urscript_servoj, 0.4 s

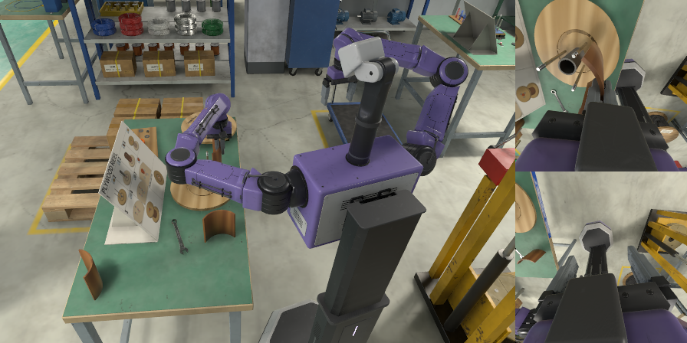R joints 151 37 64 103 98 118 -163, 402 -135 1297, 0 0 -100, 0 -100 0, 94. L joints 92 55 92 95 -50 -115 62, 533 276 1060, -2 -1 -100, -27 -96 1, 9. Torso joints 828. Base. Camera -617 575 1981, 70 -28 -66, -35 -94 3
servoj([2.6287, 0.6511, 1.1131, 1.7936, 1.7078, 2.0527, -2.8454]) # right
rq_move(0) # right
servoj([1.5990, 0.9622, 1.6056, 1.6524, -0.8697, -2.0065, 1.0844]) # left
rq_move(230) # left
set_torso([0.828])
set_base([0.000, 0.000, 0.0000])

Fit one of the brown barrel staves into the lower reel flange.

servoj([2.6287, 0.6519, 1.1132, 1.7950, 1.7079, 2.0521, -2.8444]) # right
servoj([1.4642, 0.9816, 1.5929, 1.6581, -1.0563, -1.8251, 0.9633]) # left
rq_move(237) # left
